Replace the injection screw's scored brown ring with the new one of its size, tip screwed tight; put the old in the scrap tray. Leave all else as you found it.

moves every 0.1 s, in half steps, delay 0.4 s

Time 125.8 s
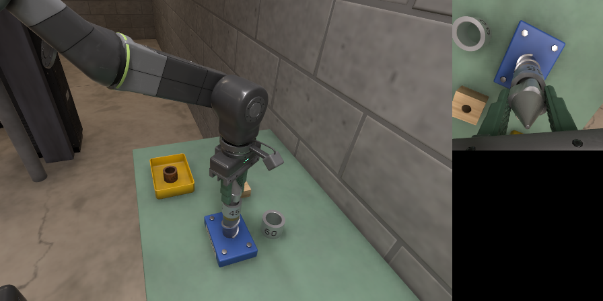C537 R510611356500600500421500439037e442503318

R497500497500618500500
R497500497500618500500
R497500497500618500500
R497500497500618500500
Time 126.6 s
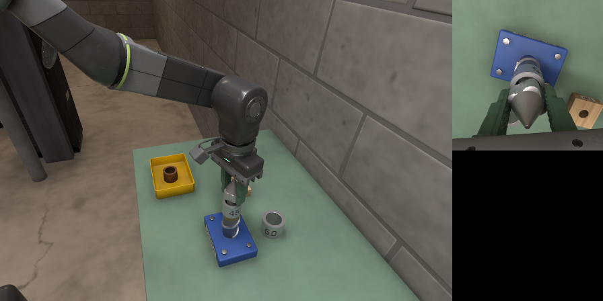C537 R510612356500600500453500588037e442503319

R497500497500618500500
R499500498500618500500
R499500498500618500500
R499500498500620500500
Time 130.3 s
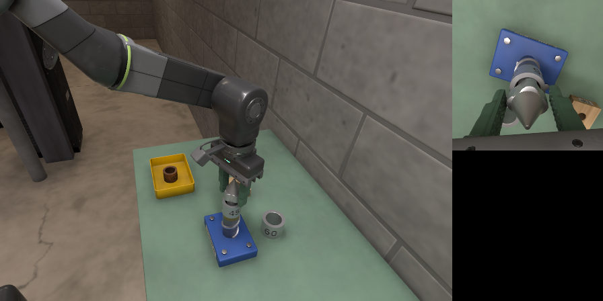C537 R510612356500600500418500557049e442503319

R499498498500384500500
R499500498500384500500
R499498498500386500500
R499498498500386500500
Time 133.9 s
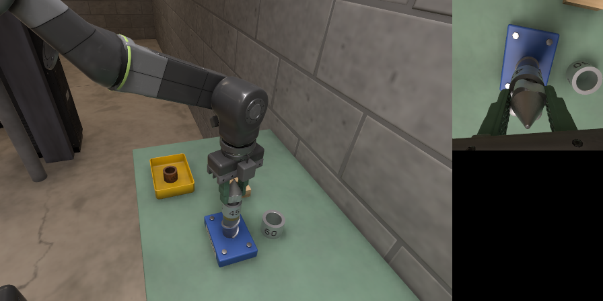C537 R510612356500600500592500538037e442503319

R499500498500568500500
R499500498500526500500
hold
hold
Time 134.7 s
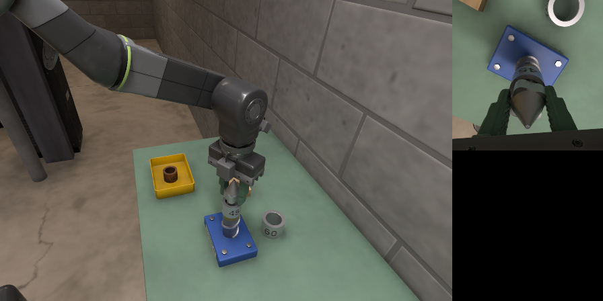C537 R510612356500600500579500439038e442503319

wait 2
R497498497500492500500
R497498497500452500500
R499498498500410500500
R500498500500390500500
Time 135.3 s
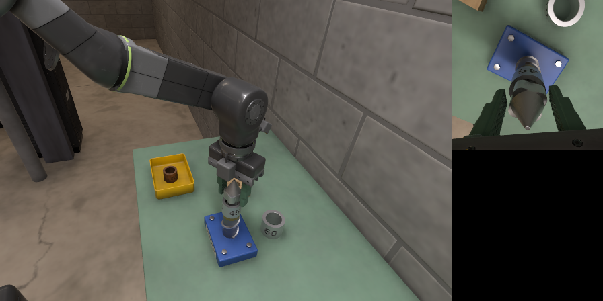C537 R510613356500600500579500439049e442503319

R499498498500386500500
R499498498500384500500
R499498498500384500500
R499498498500386500500
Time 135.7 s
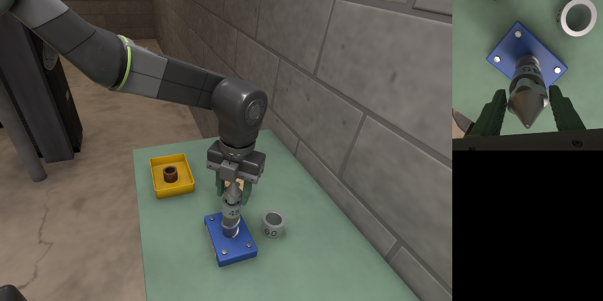C537 R510613356500600500598500479049e442503319

R499498498500386500500
R499498498500386500500
R499500498500384500500
R499500498500384500500
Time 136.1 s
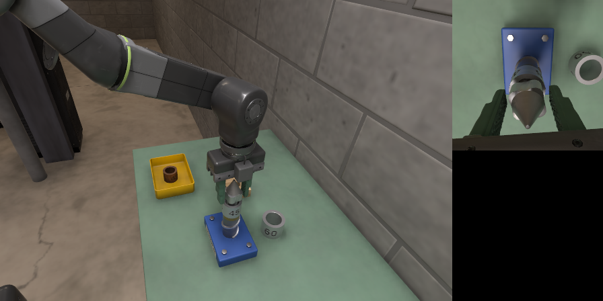C537 R510612356500600500581500559049e442503319

R499498498500386500500
R499498498500386500500
R499498498500384500500
R499498498500384500500
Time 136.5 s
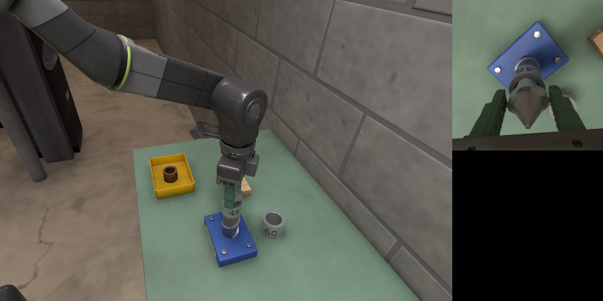C537 R510613356500600500509500600049e442503319

R499498498500386500500
R499498498500386500500
R499500498500386500500
R499500498500384500500
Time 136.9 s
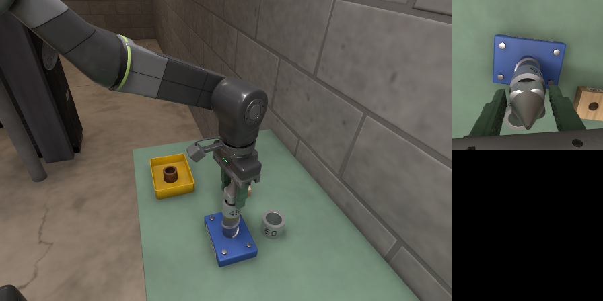C537 R510612356500600500432500573049e442503319

R499498498500384500500
R499498498499386498500
R499498498499386498500
R496498498500384500500
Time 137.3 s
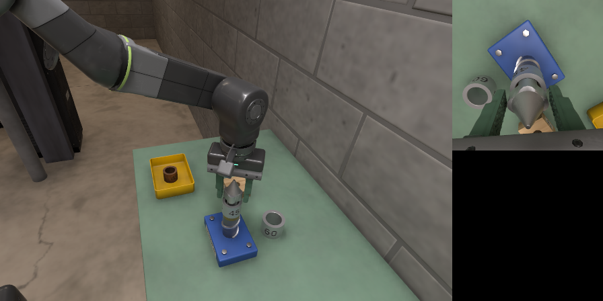C537 R510613356500600500400500498049e442503319

R499498498501384502500
R499498498500386500500
R499500498500394500460
R499500498500432500460
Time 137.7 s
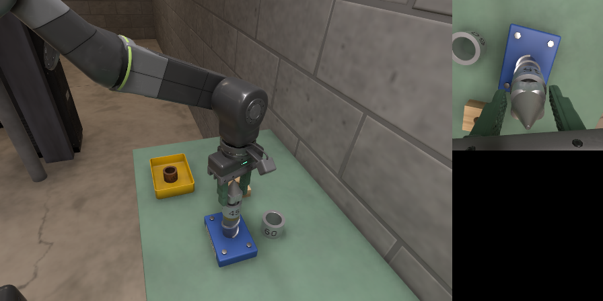C537 R510612356500600499436500424049e442503319

R499498498502474499460
R499498498
R497498497500500500460
R497498497500500500490
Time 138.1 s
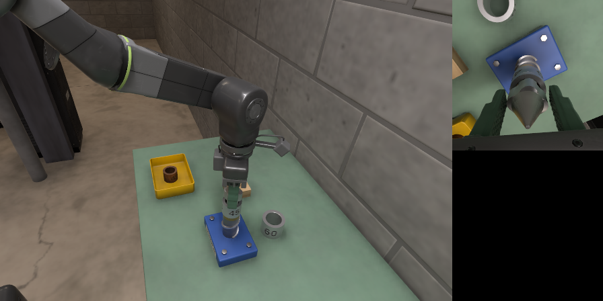C537 R510613356500600499509499400049e442504319

R499498498500508500490
R499498498500548500490
R499498498500590500500
R499498498500610500500
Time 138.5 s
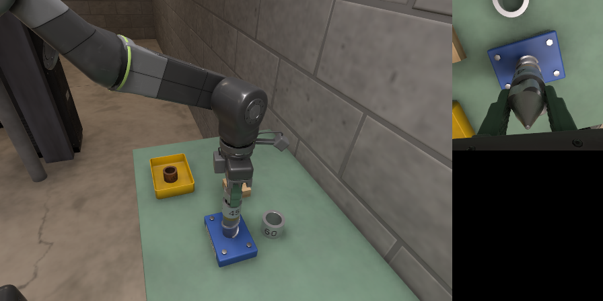C537 R510613356500600500514500401038e442503319

R499498498500614500500
R499498498500616500500
R499498498500616500500
R499498498500616500500
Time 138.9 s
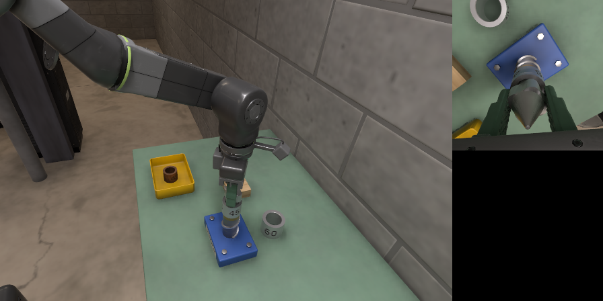C537 R510613356500600500460500408037e442503319

R499498498500614500500
R499498498500614500500
R499498498500616500500
R499498498500616500500
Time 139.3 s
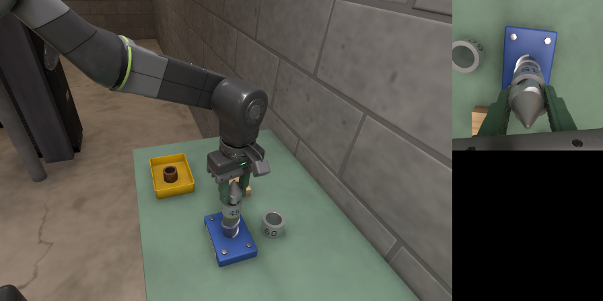C537 R510613356500600500405500469037e442504319

R499498498500614500500
R499498498500614500500
R499498498500616500500
R499498498500616500500
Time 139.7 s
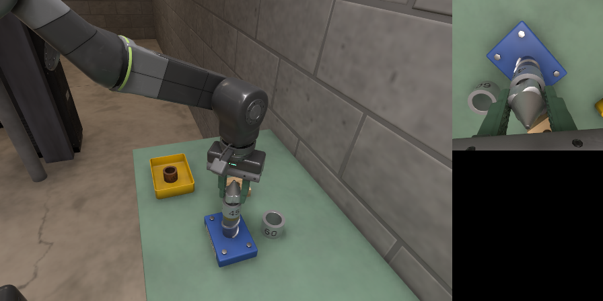C537 R510613356500600500414500551037e442504319

R499498498500616500500
R499498498500616500500
R499498498500614500500
R499498498500614500500
